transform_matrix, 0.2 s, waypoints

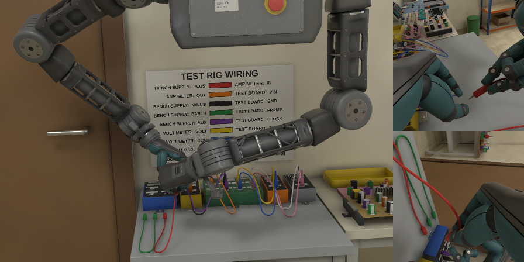R 107 177 121, 81 -1 -59, 1 100 -1, 0, tips 15 37 125, 16 53 126, 7 45 64, -10 42 57. L 168 182 114, -45 -1 -90, -1 100 0, 6, tips 16 -32 124, 16 -63 125, 6 -44 74, -10 -40 65. Base. Camera -1296 153 610, 97 -3 -23, -4 -100 -4
right matrix: -0.588 0.005 0.809 0.107 -0.001 1.000 -0.007 0.177 -0.809 -0.005 -0.588 0.121; gripper: 0.000; thumb: 0.015 0.037 0.125; index: 0.016 0.053 0.126; middle: 0.007 0.045 0.064; ring: -0.010 0.042 0.057
left matrix: -0.895 -0.008 -0.445 0.168 -0.005 1.000 -0.007 0.182 0.446 -0.004 -0.895 0.114; gripper: 0.006; thumb: 0.016 -0.032 0.124; index: 0.016 -0.063 0.125; middle: 0.006 -0.044 0.074; ring: -0.010 -0.040 0.065
base: 0.000 0.000 0.000

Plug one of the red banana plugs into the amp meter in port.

right matrix: -0.636 0.004 0.772 0.097 0.003 1.000 -0.003 0.168 -0.772 0.000 -0.636 0.130; thumb: 0.016 0.049 0.122; index: 0.018 0.041 0.123; middle: 0.007 0.044 0.064; ring: -0.010 0.041 0.057
left matrix: -0.950 -0.008 -0.313 0.189 -0.007 1.000 -0.004 0.200 0.313 -0.001 -0.950 0.124; thumb: 0.015 -0.032 0.124; middle: 0.006 -0.044 0.075
